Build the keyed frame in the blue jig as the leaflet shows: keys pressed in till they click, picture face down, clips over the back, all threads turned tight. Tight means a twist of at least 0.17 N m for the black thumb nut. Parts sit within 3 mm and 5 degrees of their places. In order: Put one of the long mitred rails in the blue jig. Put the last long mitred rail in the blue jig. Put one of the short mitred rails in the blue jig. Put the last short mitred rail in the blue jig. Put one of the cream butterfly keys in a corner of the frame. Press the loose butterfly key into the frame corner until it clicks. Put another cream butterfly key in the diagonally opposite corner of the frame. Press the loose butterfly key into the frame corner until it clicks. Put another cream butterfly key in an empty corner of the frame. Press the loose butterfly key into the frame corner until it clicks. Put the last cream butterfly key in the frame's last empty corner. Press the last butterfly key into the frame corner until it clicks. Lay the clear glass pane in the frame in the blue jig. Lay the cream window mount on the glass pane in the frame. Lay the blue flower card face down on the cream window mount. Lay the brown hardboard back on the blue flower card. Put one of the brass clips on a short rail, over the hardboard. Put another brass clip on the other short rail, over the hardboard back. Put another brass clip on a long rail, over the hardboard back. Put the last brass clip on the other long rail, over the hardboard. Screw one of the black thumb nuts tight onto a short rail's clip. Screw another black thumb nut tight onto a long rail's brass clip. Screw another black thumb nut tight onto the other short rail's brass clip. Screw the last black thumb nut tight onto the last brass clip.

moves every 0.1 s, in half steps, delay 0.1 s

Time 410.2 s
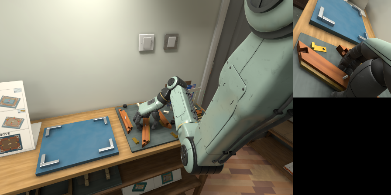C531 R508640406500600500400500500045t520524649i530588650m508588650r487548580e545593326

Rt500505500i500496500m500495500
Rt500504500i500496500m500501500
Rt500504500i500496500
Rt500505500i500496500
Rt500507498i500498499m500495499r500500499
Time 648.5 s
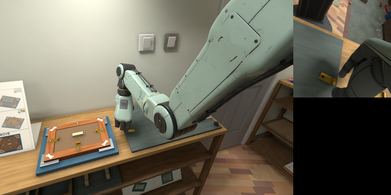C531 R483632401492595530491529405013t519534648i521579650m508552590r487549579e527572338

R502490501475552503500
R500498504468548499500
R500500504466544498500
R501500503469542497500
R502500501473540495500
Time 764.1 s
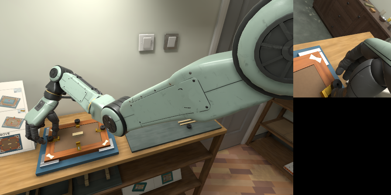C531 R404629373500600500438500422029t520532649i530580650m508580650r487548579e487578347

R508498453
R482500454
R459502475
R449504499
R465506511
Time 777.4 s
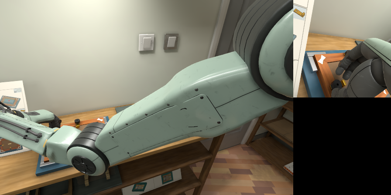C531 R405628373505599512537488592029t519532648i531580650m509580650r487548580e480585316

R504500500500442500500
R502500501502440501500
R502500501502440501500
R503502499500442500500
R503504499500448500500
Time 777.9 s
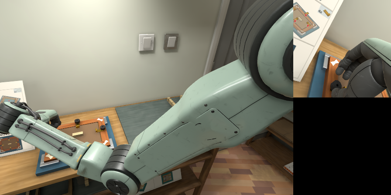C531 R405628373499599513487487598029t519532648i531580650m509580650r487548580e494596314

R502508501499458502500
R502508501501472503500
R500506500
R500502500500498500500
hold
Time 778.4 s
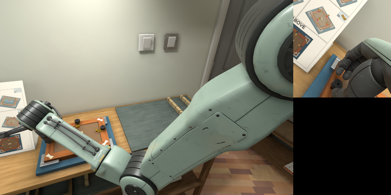C531 R405629373494599512456487589029t519532648i531580650m509580650r487548580e504601314

R500500500
R500502500t500502500i500498500m499497500
R500506500t500504500i500496500m499495500
R500508500t500504500
R500508500t500504500i500496500m500495500
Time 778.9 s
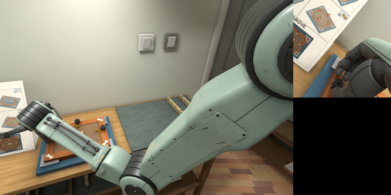C531 R405630373494599512456487589023t519534649i531577650m508577650r487548580e504601315

R500506500t500498500i500496500m500496500
Ri500496500m500495500
Ri500496500m500501500
Ri500496500
R500500500500512500500i500496500
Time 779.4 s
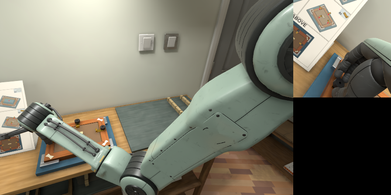C531 R405631373494599512456487589020t519533649i531571650m508573650r487548580e504601314

R500500500500538500500t501505499i499499499m500497499
R498500499500556500500t501512497i499496498m500493498r500500497
R497500498500562500500t502518496i498493498m500491497r500500496
R498500499500564500500t502519494i498491497m500490496
R500500500498564499500t505520494i498491497m499489495r500500497
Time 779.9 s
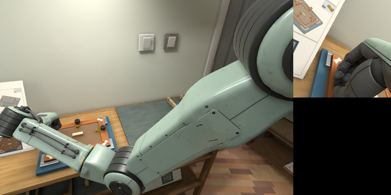C531 R405631373499599513497487599014t517537648i531569649m508573650r487549576e494596314

R500498500499552497500t507517495i499493497r500500497
R502498501501528498500t509519494i498492497m499487494r500500497
Rt511522493i498492497m499486494r500501497
Rt513524492i498492497m499485493r500501497
R504498500r500501497
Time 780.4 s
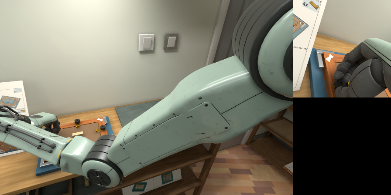C531 R405631373503599513526487596013t513538647i531567649m508573650r487549572e482588315

R503498502498508499500t514524492r500501497
R502498501498524499500i497491496
R501500503500536500500
R501500503500540500500t515524492r500501499
R502498501500534500500
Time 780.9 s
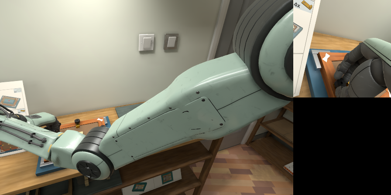C531 R404631373506599512543487589013t513538647i530567649m508573650r487550568e477583317

R502498501500518500500
R501498498
Rt517524492
hold
Rt510514496i499495498m500491496
Rt501501500i500499500m500499500
Rt500499500i500501500m500501500
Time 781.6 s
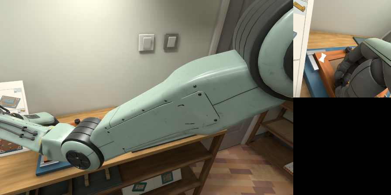C531 R404631373507599511552487584014t513538647i531568649m508574650r487551568e472577318

hold
Rt501499500i499501500
Ri499502500m500500499
Rt501496500i500505500m500504499
Rt504494501i500511501m500505500r500498505
Rt505496501i500512501m500504500r500497508
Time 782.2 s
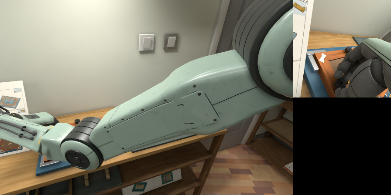C531 R404631373507599511553487584022t513534647i531573649m508578649r487551568e471577318

Rt504499501i500507501r500497508
R500490500t503501500i500501500r500499506
R502466501t502501500r500500504
R512456503499500502500
R534468506501500505500m500499500
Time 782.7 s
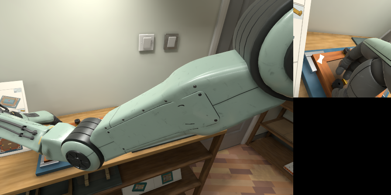C531 R405626373507599511553487584030t519532648i531581650m508581650r487548578e473578318

R552482511503498507500r500500501
R558486512502498508500
R564490514502498508500
R579496516505500508500
R592500519505500508500
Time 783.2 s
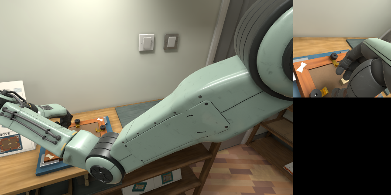C531 R417621376500599513552489584029t519532648i531580650m508580650r487548580e485590317

R606502523506502506500
R620502526506506506500
R627502526504510505500
R627502526503512502500
R627502526503512499500
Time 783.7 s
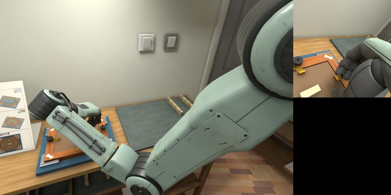C531 R447621383493598517556490582029t519532648i531580650m508580650r487548580e510604315

R628502529501514498500
R628502529499516497500
R628502529498518496500
R626502528496518495500
R625500530496520495500
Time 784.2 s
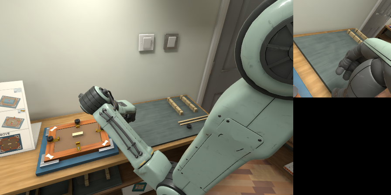C531 R482621390495598518567490574029t519532648i531580650m508580650r487548580e530610311

R627500531494522494500
R627502531491522495500
R627502531490522496500
R628500532490522496500
R627500531489522498500
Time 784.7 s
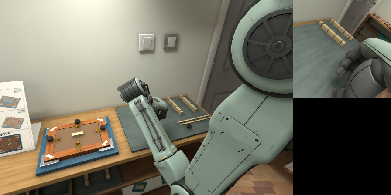C531 R517622398500599511579493561029t519532648i531580650m508580650r487548580e539611310

R624500531489520498500
R619506531491520499500
R616512529491520499500
R594520522493514500500
R562530517498508499500
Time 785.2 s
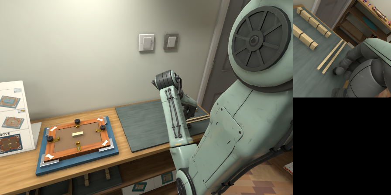C531 R551623405500600501589500545029t519532648i531580650m508580650r487548580e543611315

R531526510501504498500
R510512504
hold
hold
hold
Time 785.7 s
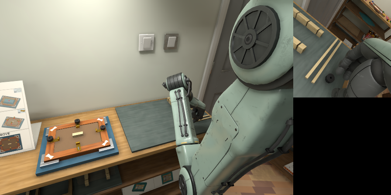C531 R559627407500600500591500542029t519532648i531580650m508580650r487548580e544611315

R503502502
R513514513
R523526524
R521536522
R514542516
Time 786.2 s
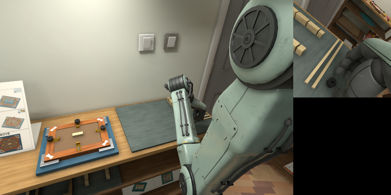C531 R563631410500600500591500542029t519532648i531580650m508580650r487548580e545610316

R506540506
R502532501
R500518500
hold
hold
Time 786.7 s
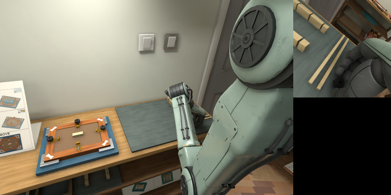C531 R564639412500600500591500542029t519532648i531580650m508580650r487548580e545611314

hold
Rt500502500i500498500m500497500
Rt500504500i500496500m500495500
hold
Rt500504500i500496500m500495500
Rt500503500i500496500m500495500
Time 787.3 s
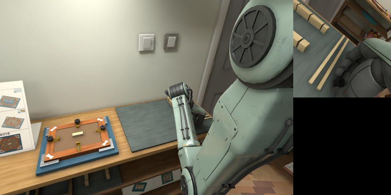C531 R564639412500600500591500542021t519536648i531577650m508575650r487548580e545611314

Rt500500501i500496500m501500500
Rt500498500i500496500m500501500
Rt500504499i500499500m500498499
Rt501512497i499498499m500494498r500501497
Ri499498499m500494498r500500496
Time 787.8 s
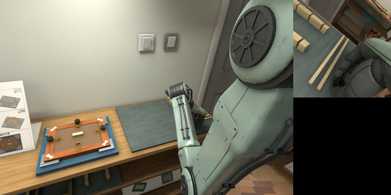C531 R564639412500600500591500542019t519535649i531573650m508574650r487548580e545611314

R500492500t501509498i499497499
R500476500t501509497i499495498r500500497
R500466500t501511497i499494498m499494498r500500497
R500466500t500512497r500500497
R500476500m500494498r500501497
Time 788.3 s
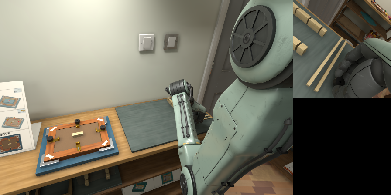C531 R564635412500600500591500542016t520538648i530574650m508573650r487548574e545611316

R500490500r500501497
Rt501513496m500493497r500501497
Rr500501497
hold
R490498496500492500500t501513496i499493498r500501498
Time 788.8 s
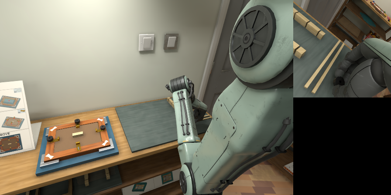C531 R564632412500600500591500542016t520538648i530574650m508573650r487550569e545610317

R473496491500480500500t501514496r500502499
R452496482500466500500m499492497
R437498476500452500500
R430496473500444500500t501516496i499492498
R427494474500444500500t501516495
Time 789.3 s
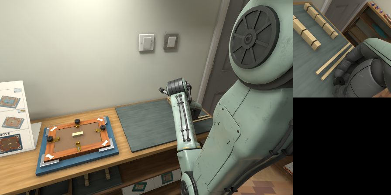C531 R555631408500600500578500563016t520538648i530574650m508572650r487552567e545611309

R429496475500444500500
R429496475499442502500i499492497m500492496
R427496474499442502500
R427496474499444502500
R427496474499444502500
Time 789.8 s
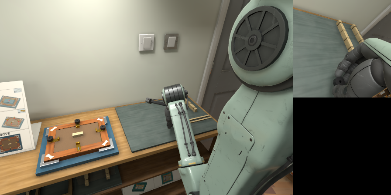C531 R535630401501600500534500594016t520538648i531573650m508572649r487552568e547612297

R427496474501444503500
R427496474501442503500
R428496472499442502500
R427494474500444500500
R427494477499444502500
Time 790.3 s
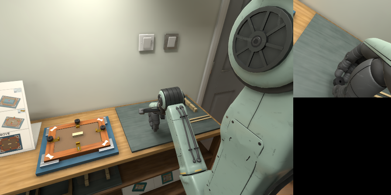C531 R515628394502600501481500598016t520538648i531573649m508572649r487552568e549612293

R427496474499442502500
R429496475499444502500
R429496475499444502500
R427494474499442502500
R427496474499442502500
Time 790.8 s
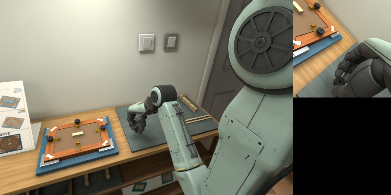C531 R493627386502600502429500571016t520538648i531573649m508572649r487552568e546612300

R426496476499444502500
R426494476499444502500
R429494475498444503500
R429496475498442503500
R427496474499442502500
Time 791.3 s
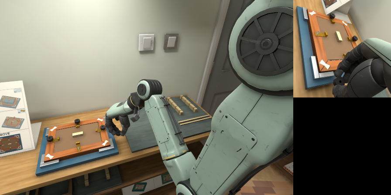C531 R475626380500600502405500530016t520538648i531573649m508572649r487552568e541611309

R426494476499444502500t500516495m500492497
R426494476499444502500
R429494475499444502500
R427494474499442502500
R426496476499442502500
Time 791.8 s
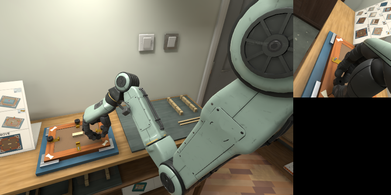C531 R455625373499600502403499477016t519538648i531573649m508572650r487552568e530608323

R426500476499444502500
R435506476500452500500
R450512481500466500500
R470510488499480502500
R489504495499492502500
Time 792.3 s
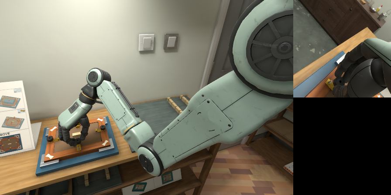C531 R437626366498600502424500435016t519538648i531573649m508572650r487552568e514601332

hold
hold
hold
R508502495
R517504492498500499500
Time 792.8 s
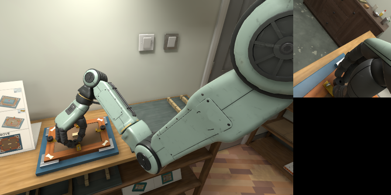C531 R436626366497600501426499432016t519538648i531573649m508572650r487552568e513600333

R516506493
R509508496
R504508498
R500508500
hold
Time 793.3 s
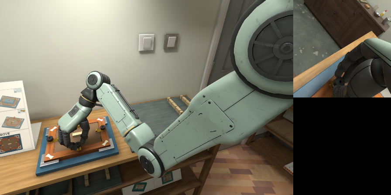C531 R439628364498600500426499432016t519538648i531573649m508572650r487552568e515602331

R500502500
hold
hold
R500506500
R500512500500504500500
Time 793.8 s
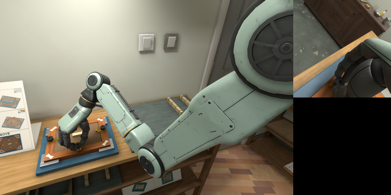C531 R439629364498600500426499432016t519538648i531573649m508572650r487552568e515602331

R500510500500530500500
R500504500500554500500
R501502498501542503500
hold
R499502502500502500500
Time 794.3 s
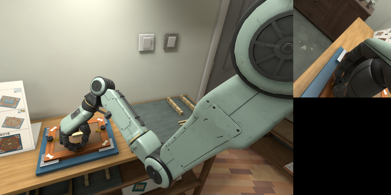C531 R439630364497600501411498454016t519538648i531573649m508573650r487552568e521605325

hold
Rt502512497i499495499m499493498
R497500498t500504499i500498499m500498499
R494500499499500497500t500499500i500500499m501500500
R490498496498500496500i500501500m500501500
